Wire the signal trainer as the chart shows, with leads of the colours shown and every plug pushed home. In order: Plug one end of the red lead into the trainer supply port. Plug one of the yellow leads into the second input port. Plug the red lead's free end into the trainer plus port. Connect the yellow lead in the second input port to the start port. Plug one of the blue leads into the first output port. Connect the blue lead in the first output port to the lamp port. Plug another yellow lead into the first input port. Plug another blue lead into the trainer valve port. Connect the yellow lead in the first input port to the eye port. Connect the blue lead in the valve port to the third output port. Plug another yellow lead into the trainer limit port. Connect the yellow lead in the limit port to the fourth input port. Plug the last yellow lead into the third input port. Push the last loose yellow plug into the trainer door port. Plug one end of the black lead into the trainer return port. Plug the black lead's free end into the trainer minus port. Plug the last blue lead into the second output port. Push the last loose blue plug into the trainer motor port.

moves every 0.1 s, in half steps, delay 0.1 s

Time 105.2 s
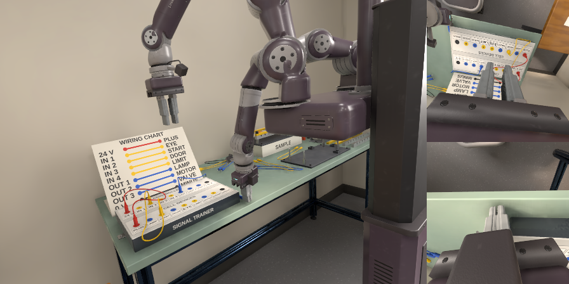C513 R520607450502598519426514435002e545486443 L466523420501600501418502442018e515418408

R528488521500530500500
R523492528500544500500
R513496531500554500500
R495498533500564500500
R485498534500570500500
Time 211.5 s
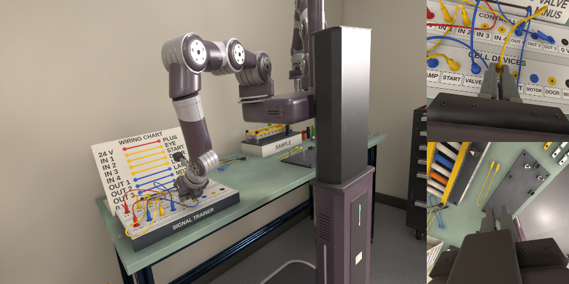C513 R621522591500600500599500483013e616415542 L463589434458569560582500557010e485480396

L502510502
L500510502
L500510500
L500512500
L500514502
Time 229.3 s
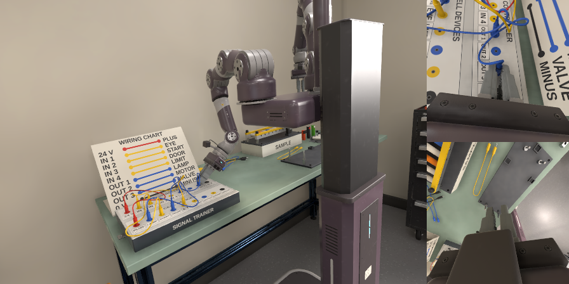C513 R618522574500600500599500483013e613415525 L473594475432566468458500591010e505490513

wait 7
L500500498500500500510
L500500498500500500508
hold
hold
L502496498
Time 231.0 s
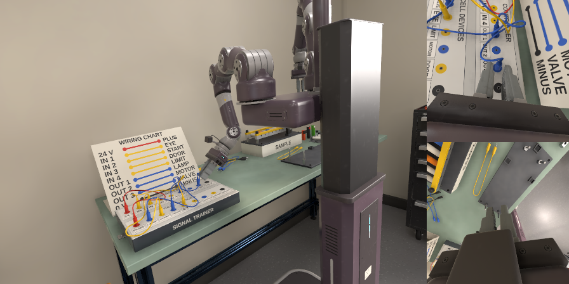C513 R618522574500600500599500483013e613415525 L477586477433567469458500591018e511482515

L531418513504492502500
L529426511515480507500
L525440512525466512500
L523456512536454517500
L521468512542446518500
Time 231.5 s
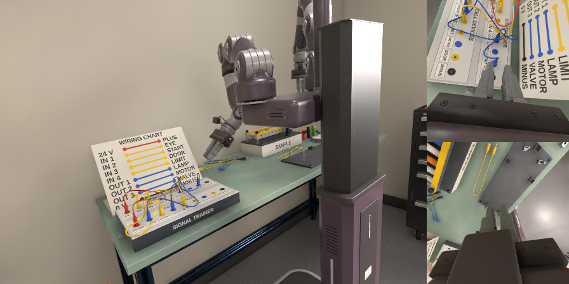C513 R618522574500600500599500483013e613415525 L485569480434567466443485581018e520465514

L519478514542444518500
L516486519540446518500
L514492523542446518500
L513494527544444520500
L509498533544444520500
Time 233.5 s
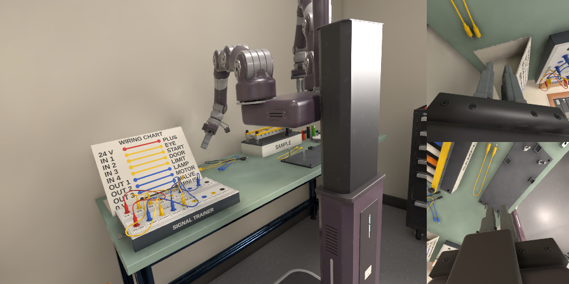C513 R618522574500600500599501483013e613415525 L475578545451583474528487405018e514476517

L479566550523476512500
L486564527515486507500
L493552511508496503500
L498536500
L500518498
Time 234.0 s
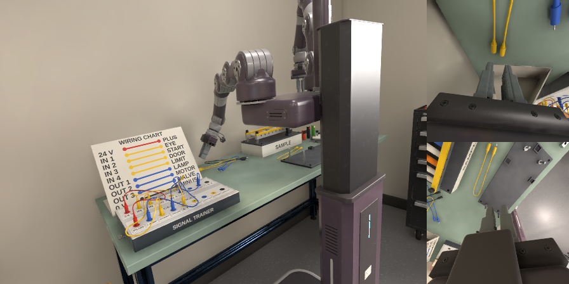C513 R618522574500600500599501483013e613415524 L472593553450584477541500409018e513496518

hold
hold
hold
L498508504503496494500
L499518510507490485500
L497528512508488483500
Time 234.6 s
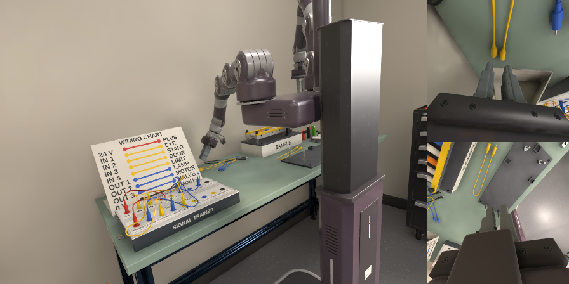C513 R618522574500600500599501483013e613415525 L472594554451585478542500409018e513498518

L497532512509488485500
L499532506507494489500
L500528500504498496500
L500524498
L500516498
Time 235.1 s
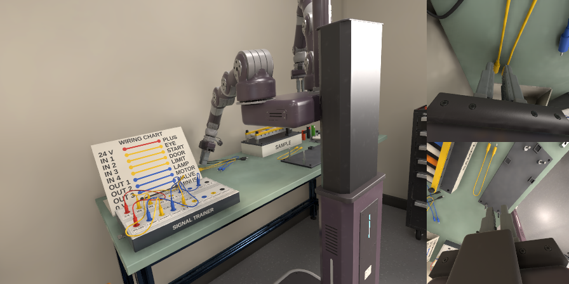C513 R618522574500600500599501483013e613415525 L471602557463590479549500413018e510511514

L500508496
hold
hold
hold
L500502496
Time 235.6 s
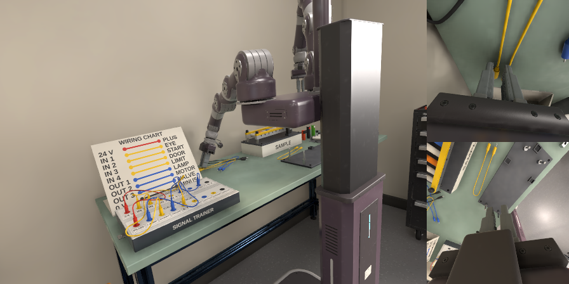C513 R618522574500600500599500483013e613415525 L471605557463590479549500413018e510516513

L500504496
hold
L500500496
hold
hold
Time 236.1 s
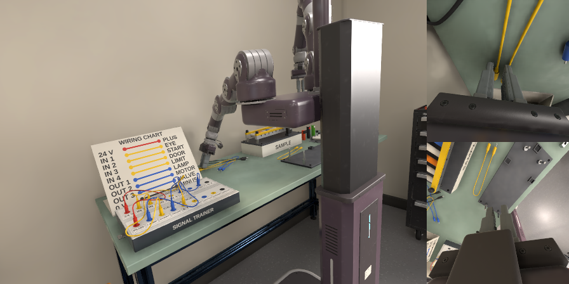C513 R618522574500600500599501483013e613415525 L471606557463590479549500413018e511519512

hold
hold
hold
L499498492 B502499500
L501498488 B504498500
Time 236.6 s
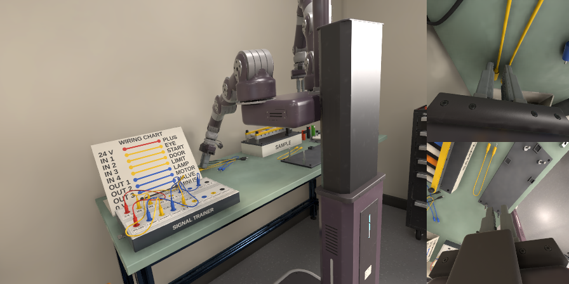C513 R618522574500600500599501483013e613415525 L471606557463590479549500413018e511519512

L503498486 B505498500
L502498484 B507497500
L504498478 B509496500
L504498476 B510495500
L506498473 B511495500
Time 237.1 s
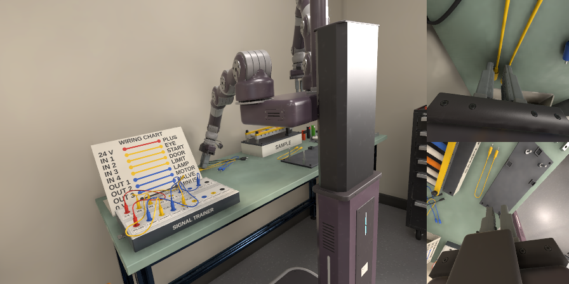C513 R617522579500600500599500483013e612415529 L471606556463590479549500413018e508507520

L505498469 B513494500
L505498467 B514494500
L505498467 B514493500
L505498465 B514493500
L507496465 B515493500
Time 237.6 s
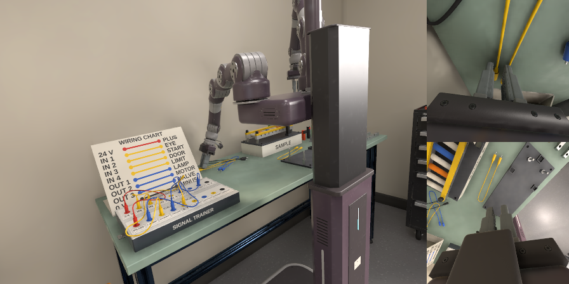C513 R616522586500600500599500483013e611415536 L471606556463590479549500413018e506500527

L507498465 B515494500
L505498467 B514494500
L505498467 B513494500
L505498469 B513494500
L505498471 B512495500
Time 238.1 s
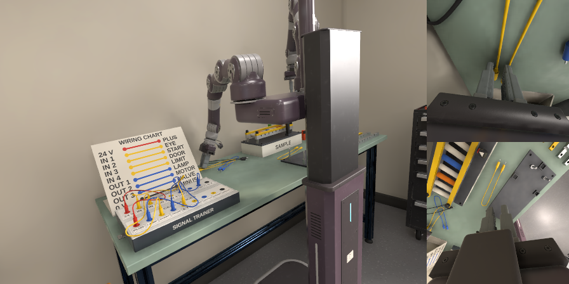C513 R614522595500600500599500483013e609415545 L471606556463590479549500413018e504493536

L504498476 B510495500
L502500476 B509496500
L502498482 B508497500
L502498484 B506497500
L501498488 B504498500
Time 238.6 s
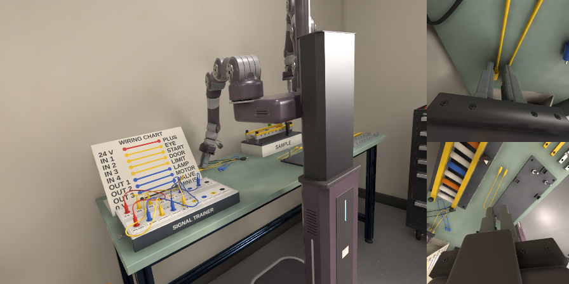C513 R613522600500600500599500483013e608415550 L471606556463590479549500413018e502490541

hold
hold
hold
hold
hold
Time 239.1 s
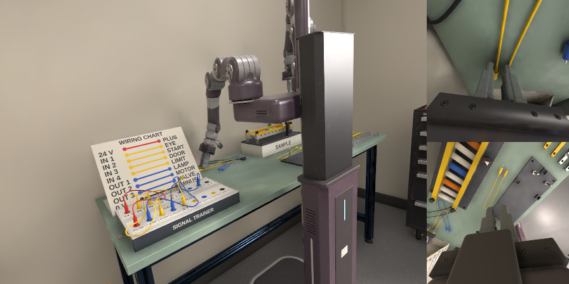C513 R613522600500600500599501483013e608415551 L471606556463590479549500413018e502490541

hold
L492484497497496506500
L484470496491490515500
L482468496490488517500
L484478496490488517500
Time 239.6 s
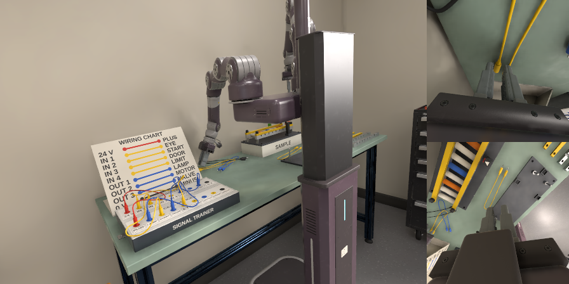C513 R613522600500600500599500483013e608415551 L469602556458587474553500415018e503490542

L489498495
L496518496496498504500
L498522498
L500518498
hold
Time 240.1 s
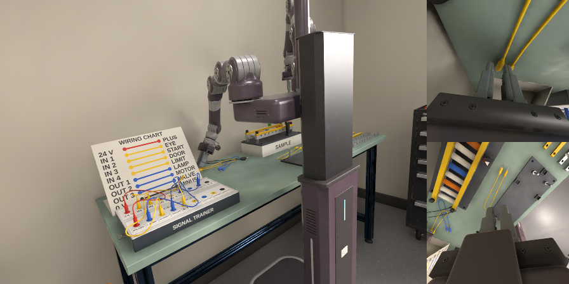C513 R613522600500600500599500483013e608415551 L467604556454583468557499418018e504495542

hold
hold
L504502496
L504504496
L502506496
L502504498502500500482
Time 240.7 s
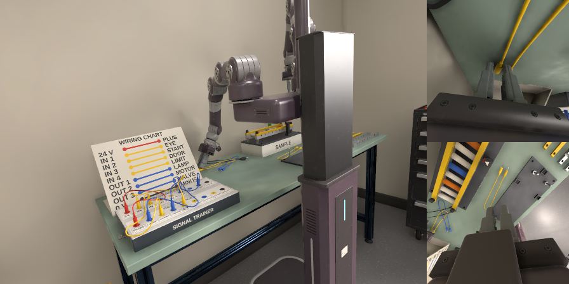C513 R613522600500600500599501483013e608415551 L468605556454583468556500417018e504497542

hold
hold
hold
L498498496
L499486494
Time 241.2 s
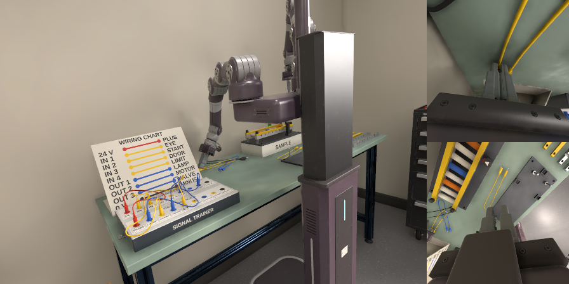C513 R613522600500600500599501483013e608415551 L468605556454583469556500417005e504497542

L501472492
L505452487
L510438479
L519434466
L530436451
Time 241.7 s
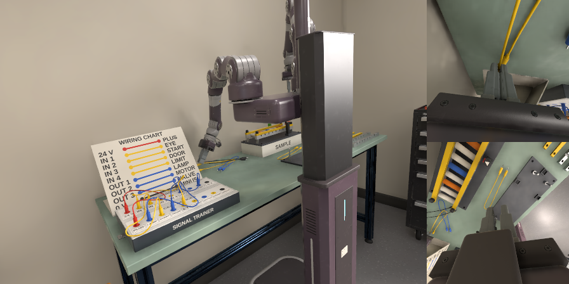C513 R613522600500600500599500483013e608415551 L469597553454583470556501417005e505486542

L537442442
L540446436
L540450436
L540452438
L540452438
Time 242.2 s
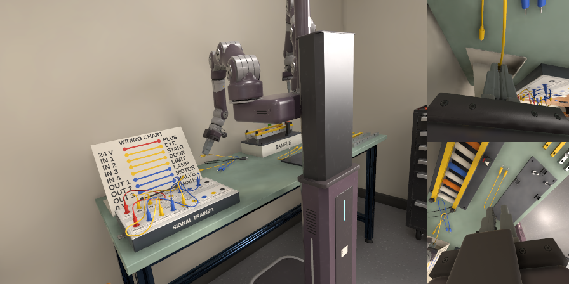C513 R613522600500600500599500483013e608415551 L480580537453583470556501417005e512463537

L542450436
L540452434496502498500
L534456435493506495500
L517466442489514487500
L499480448482524478500
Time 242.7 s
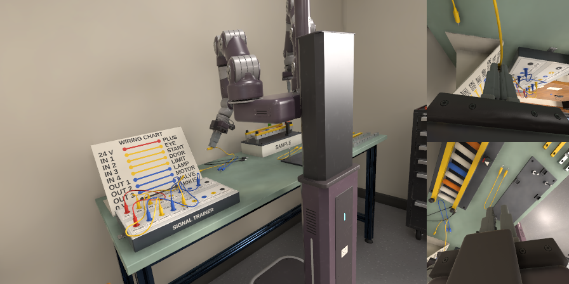C513 R613522600500600500599501483013e608415551 L490568521455584469553497415005e517450531

L483492449477536468500
L471498450472546462500
L469500449470550459500
L473498446470552459500
L477498446470552459500
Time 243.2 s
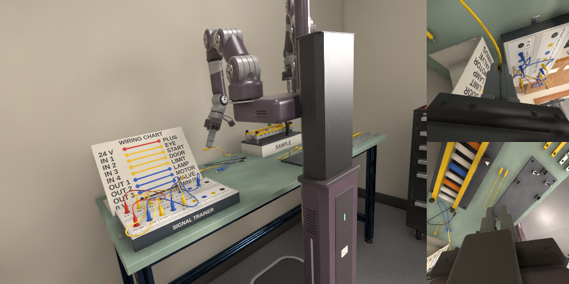C513 R613522600499600500599501483013e608415551 L484566508471588463510465407005e501446526

L479498446470552461500
L481498446470550461500
L483496445470548463500
L487496443470548461500
L489496443470550461500
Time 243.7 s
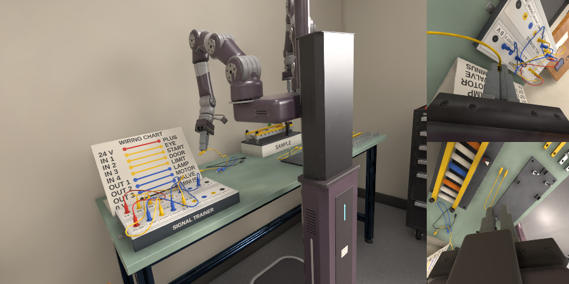C513 R613522600499600500599501483013e608415551 L480566495483586452458449425005e490447522

L488496441470552459500
L490496441470552459500
L493494442470550461500
L495494446470548463500
L497494446470550463500
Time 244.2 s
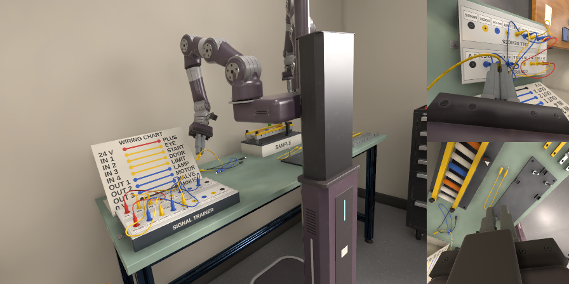C513 R613522600500600500599501483013e608415551 L477565480488576436414460469005e481452520

L499496444472550460500
L501500444472548460500
L501506448475544466500
L498520456482534476500
L497532464489520487500
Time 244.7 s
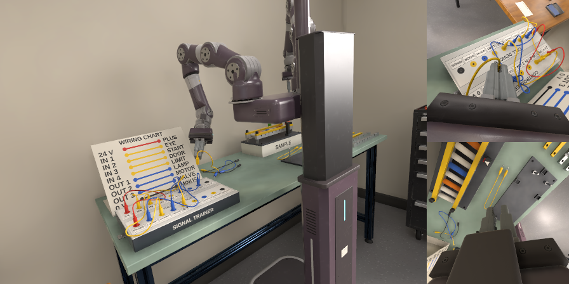C513 R613522600500600500599500483013e608415551 L476565466483563424402493516005e476461520

L498534476495510494500
L497528486
L499514492
hold
hold
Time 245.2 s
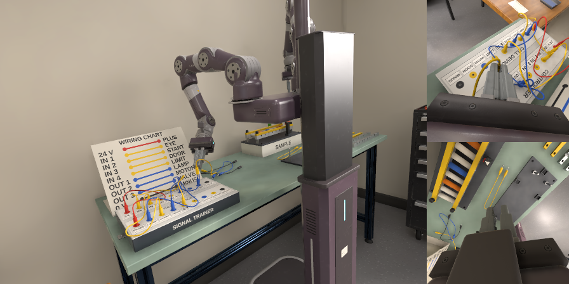C513 R613522600500600500599500483013e608415551 L475572460480560423403500526005e472472520

hold
hold
hold
L500500500
hold
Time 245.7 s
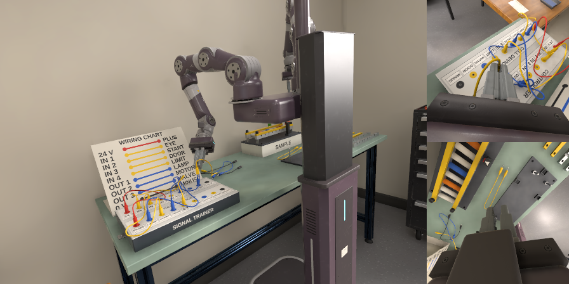C513 R613522600500600500599500483013e608415551 L475572460479560423403500526005e472472520

hold
hold
hold
hold
L502488498
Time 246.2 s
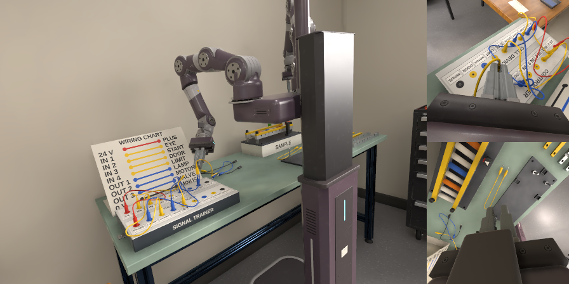C513 R613522600500600500599500483013e608415551 L475572460479560423403500526005e472472520

L502476500
L501464506500496504500
L498458516503488510500
L494474543506476524500
L494494569509462535500
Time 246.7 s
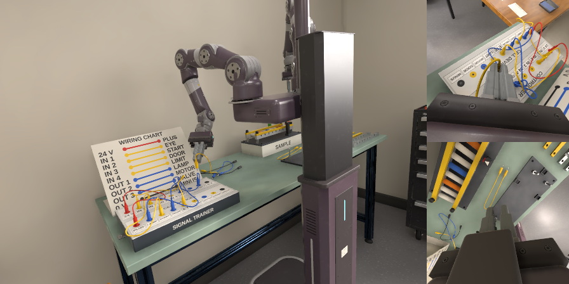C513 R613522600500600500599500483013e608415551 L475565463481561423402494520005e476462521

L500508588512452543500
L509512596515448549500
L521510592517448549500
L532506583516450547500
L545504576516448547500
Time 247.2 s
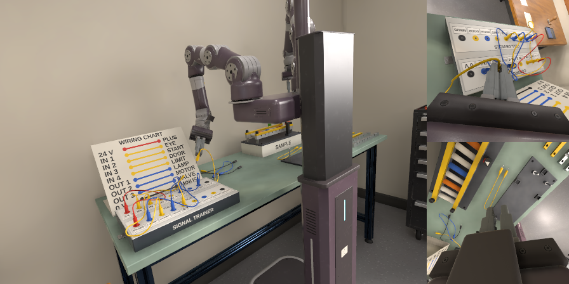C513 R613522600500600500599500483013e608415551 L477566487488563423415454476005e488461530

L557502573517446549500
L564502564517446549500
L569502552517444549500
L570502536517444549500
L566502522517444551500
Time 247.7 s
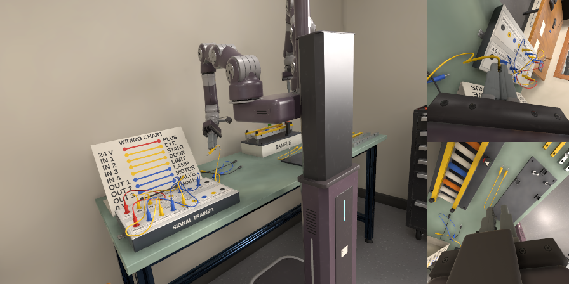C513 R613522600500600500599500483013e608415551 L492567503493569428458432440005e500459535

L561502508517444551500
L554502499517444549500
L545504488515444549500
L535506483515446551500
L520512478517446551500
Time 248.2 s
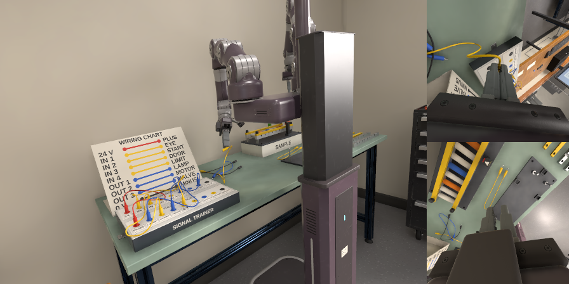C513 R613522600500600500599500483013e608415551 L507568506493575435526438426005e512455537

L508520477517446549500
L496538478514450547500
L486556483514452545500
L479574488514454543500
L473588492514458541500
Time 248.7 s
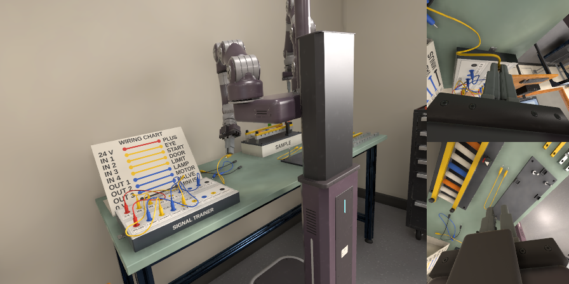C513 R613522600499600500599501483013e608415551 L508578501487579441583476450004e514466540

L476588496511468533500
L482578500508478525500
L490562501505488514500
L496548500505496506500
L498532498
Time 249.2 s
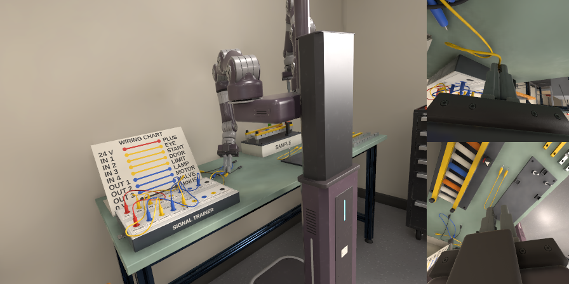C513 R613522600500600500599501483013e608415551 L503599500482579442595499470004e512486542

L500520498
L500508500
hold
hold
hold
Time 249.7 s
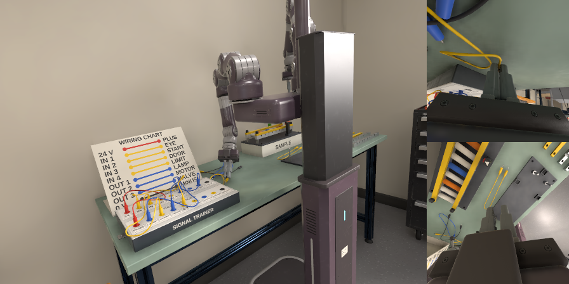C513 R613522600500600500599501483013e608415551 L503603501482580443595500470005e512488542

L500500498
L500504498
L500506498
L500506498
L498506498
